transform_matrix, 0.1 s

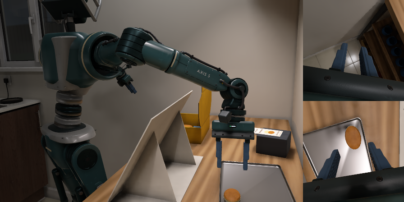R 129 -714 104, -21 -13 -97, -51 86 0, 58. L 509 221 169, 57 -9 -82, -16 -99 0, 26. Base. Camera -491 -1094 431, 64 74 -20, 75 -66 -4
right matrix: -0.835 -0.509 -0.208 0.129 -0.492 0.861 -0.129 -0.714 0.245 -0.005 -0.970 0.104; gripper: 0.058
left matrix: 0.806 -0.155 0.571 0.509 -0.124 -0.988 -0.094 0.221 0.579 0.005 -0.815 0.169; gripper: 0.026
base: 0.000 0.000 0.000

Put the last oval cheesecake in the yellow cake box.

right matrix: -0.842 -0.496 -0.211 0.124 -0.480 0.869 -0.125 -0.718 0.246 -0.004 -0.969 0.066
left matrix: 0.806 -0.155 0.571 0.509 -0.124 -0.988 -0.094 0.221 0.579 0.004 -0.815 0.169
